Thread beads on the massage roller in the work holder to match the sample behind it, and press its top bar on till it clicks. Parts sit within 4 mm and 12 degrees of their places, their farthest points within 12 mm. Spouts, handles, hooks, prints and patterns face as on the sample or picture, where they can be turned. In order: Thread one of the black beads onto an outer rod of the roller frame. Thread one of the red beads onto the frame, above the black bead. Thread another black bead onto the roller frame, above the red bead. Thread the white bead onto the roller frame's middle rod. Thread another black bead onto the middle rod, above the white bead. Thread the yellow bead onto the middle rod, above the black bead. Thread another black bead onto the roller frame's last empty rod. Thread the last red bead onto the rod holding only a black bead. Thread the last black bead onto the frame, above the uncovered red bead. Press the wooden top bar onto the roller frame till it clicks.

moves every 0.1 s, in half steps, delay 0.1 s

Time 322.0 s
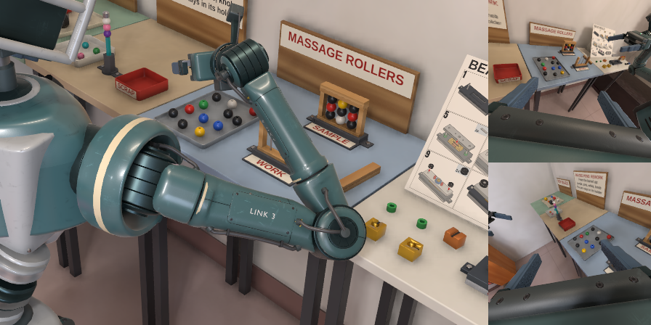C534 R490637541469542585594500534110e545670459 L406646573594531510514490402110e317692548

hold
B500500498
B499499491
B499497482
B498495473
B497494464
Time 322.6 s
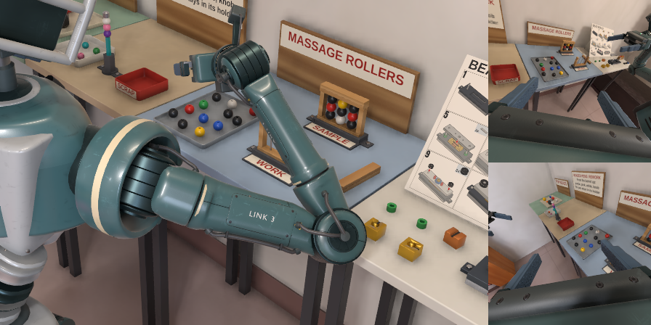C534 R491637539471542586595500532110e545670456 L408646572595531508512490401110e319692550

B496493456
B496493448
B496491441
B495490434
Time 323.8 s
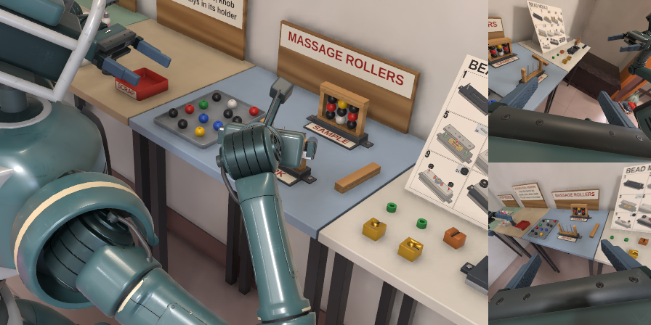C534 R520637470525542587596500473110e514670368 L470646545583531453454490412110e388692577

B493488417
B494488421
B494489425
B495489429
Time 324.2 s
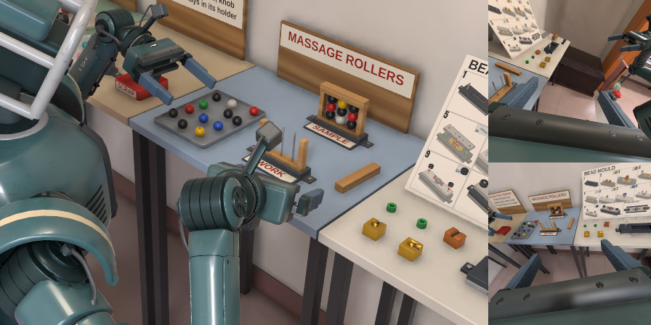C534 R519637440545542579587500451110e490670342 L489646524569531435434490425110e415692575

B495490435
B495491442
B496493449
B497494456
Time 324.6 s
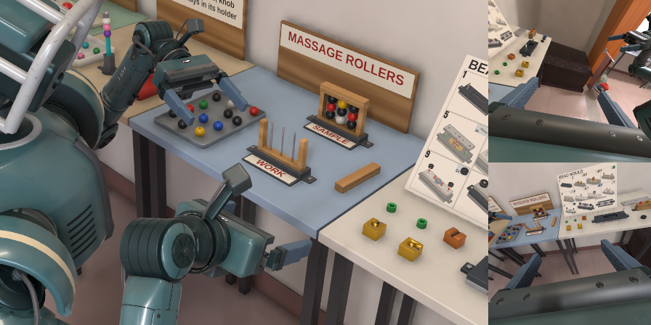C534 R513638417558542570577500436110e468670328 L499646506556531423422490438110e435692570

B497495465
B498496474
B499497483
B500499492
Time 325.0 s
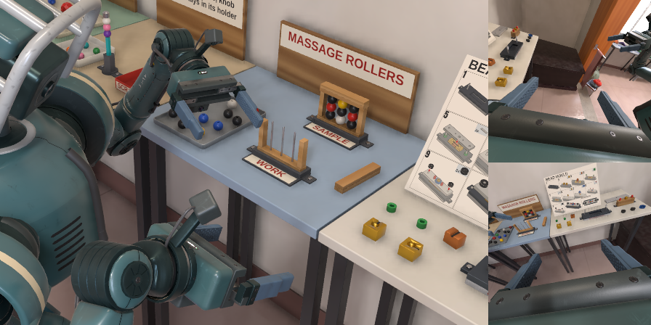C534 R509637406565542564570500429110e457670322 L503646496549531418416490446110e444692566

hold
hold
hold
hold
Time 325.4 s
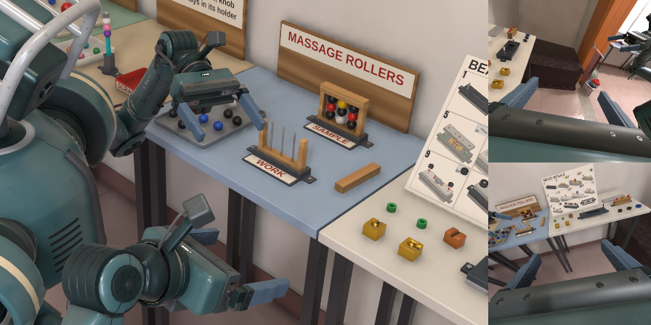C534 R508637406565542563570500428110e457670322 L503646495548531418416490447110e444692566

hold
L498504516501498502460
L496510534504494505460
L495518562506488510460
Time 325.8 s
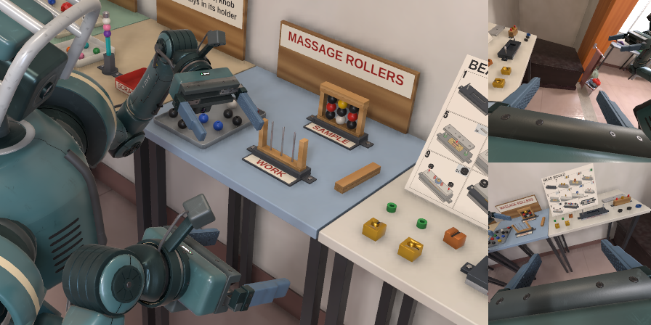C534 R508637406565542563570500428110e457670322 L503647498549533419417489445096e443693566

L492524587508482514460
L490530603510480515460
L489532608511480517460
L489532608512478519464
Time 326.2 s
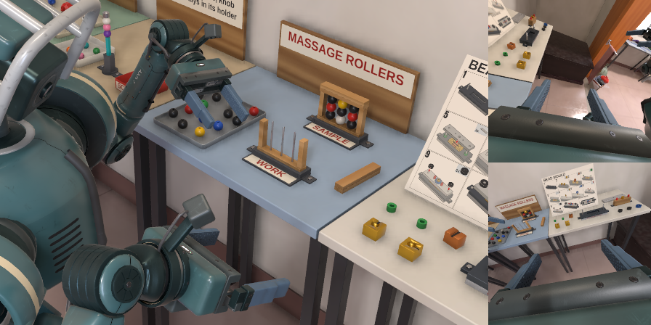C534 R508637406565542563570500428110e457670322 L501652515555542427425486435065e438695564

L489532608512478519500e462492509
L489532608513478516500e443476519
L488532610513478516500e435468522
L488532610514478518500e435460522
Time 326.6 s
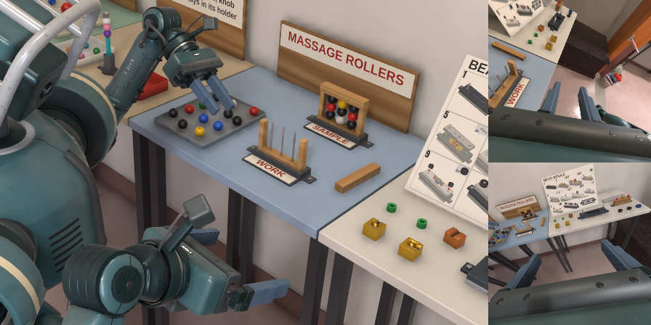C534 R508637406565542563570500428110e457670322 L499659540560555442440483422033e426692567

L487532608512480519500e438456518
L487532608511480517500e442454517
L487530608513478516500e456460513
L487530608513478516500e465460514
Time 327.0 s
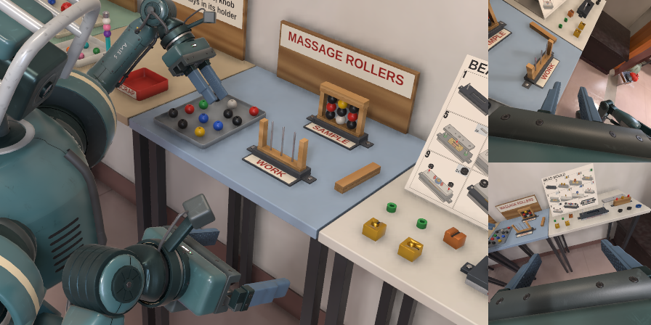C534 R508637406565542563570500428110e456670322 L497665563560567455454483413033e414684570

L487530607513478516500e473460513
L487532607511478517500e486466512
L489530606511478517500
L489530608513478516500
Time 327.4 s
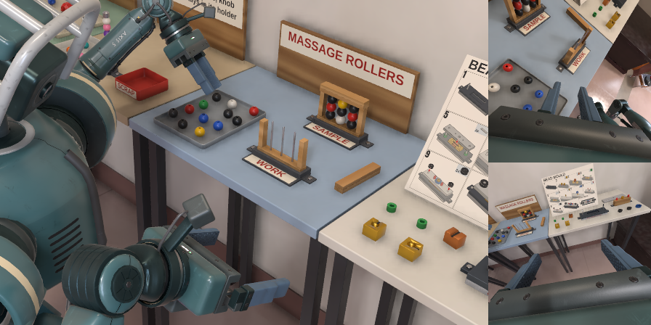C534 R508637406565542563570500428110e457670322 L494671585557576470470486406033e411677573

L489530608513478516500
L489534606513480516500
L488536604511480517500
L487542602511480517500
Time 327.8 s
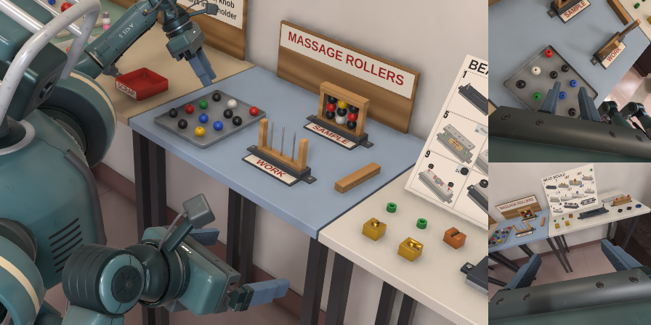C534 R508637406565542563570500428110e457670322 L492677607551584485485491402033e413671575

L490548599513480516500
L490556592512480514500
L490558584510482513500
L495546562508488510500
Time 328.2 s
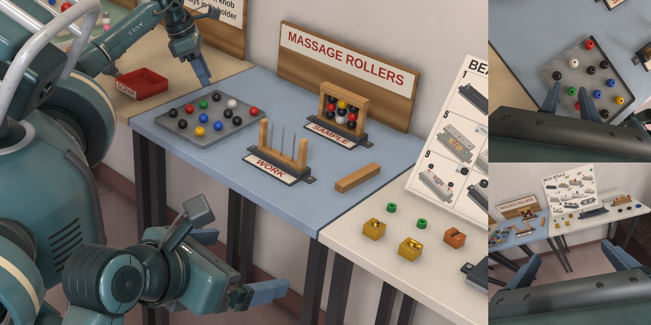C534 R508637406565542563570500428110e457670322 L490688626543590497499497400033e417667578

L497532540507492506500
L499516520
hold
hold
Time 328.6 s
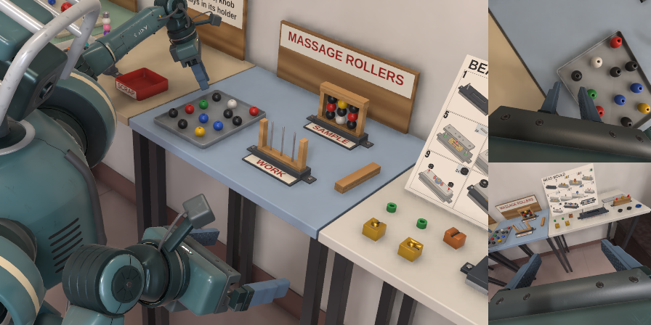C534 R508637406565542563570500428110e457670322 L490692632541591501503500400033e418666578

hold
L515498494
L528496489
L535494486
L533496487
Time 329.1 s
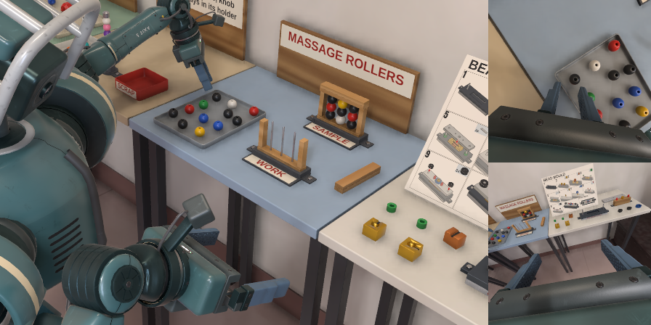C534 R508637406565542563570500428110e457670322 L493692630541591501503500400033e420665579

L522498491
hold
hold
hold
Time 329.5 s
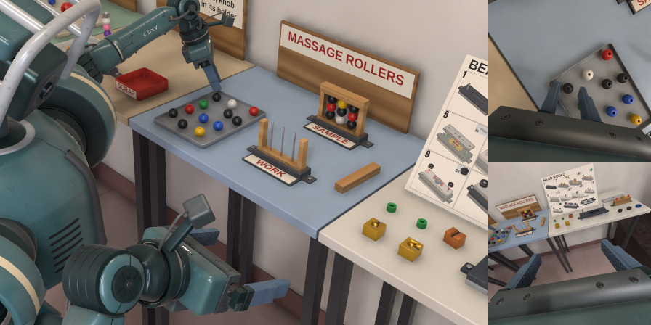C534 R508637406565542563570500428110e457670322 L497692629541591501503500400033e421664579

L498516501
L497532499
L499542498
L499538498
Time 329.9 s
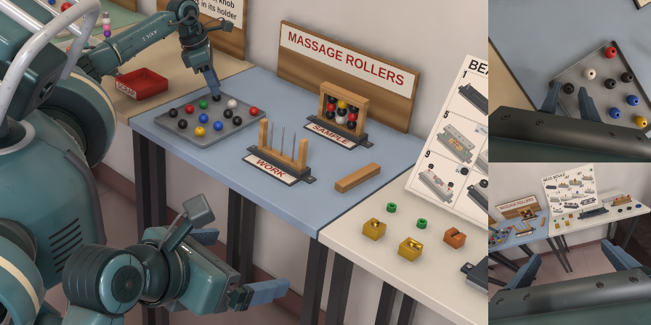C534 R508637406565542563570500428110e457670322 L497697629541591501503500400033e420666578

L500524500
hold
hold
hold
L500500500500500500467
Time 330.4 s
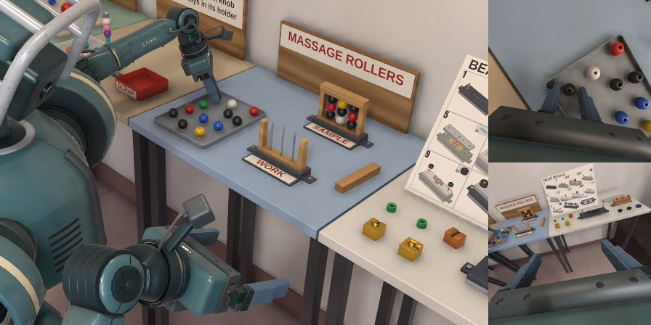C534 R508637406565542563570500428110e457670322 L497700629541591501503500400033e420667578

hold
hold
hold
hold
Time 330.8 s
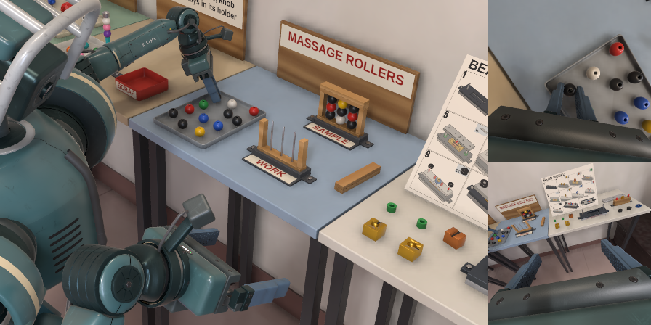C534 R508637406565542563570500428110e457670322 L497700629541591501503500400022e420667578

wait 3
L500484500
L501466497
L510442483501506502500
L523430465501512502500
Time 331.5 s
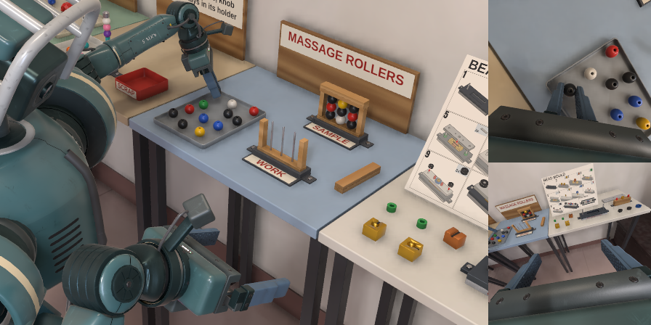C534 R508637406565542563570500428110e457670322 L497695628541591501503500400022e420666578

L536436440500520500500
L548450421499526498500
L551460413499528498500
L552460410500530500500
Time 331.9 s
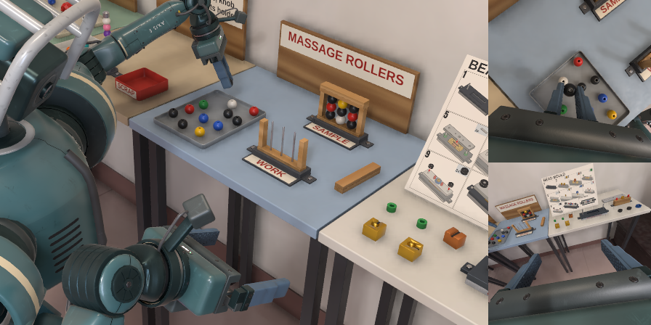C534 R508637406565542563570500428110e457670322 L506682612540591494485501401022e424662580

L552458410498530501500
L552460410498530501500
L553460412499530498500
L552464410499530498500
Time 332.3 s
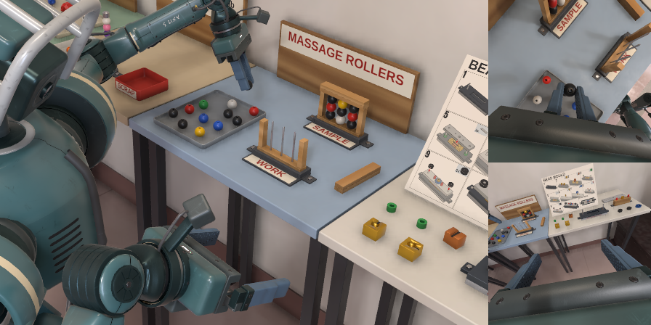C534 R508637406565542563570500428110e457670322 L517674593538592486464500407022e430656581

L553470407499528498500
L555480407500528500500
L555488407500530500500
L555496407499530498500
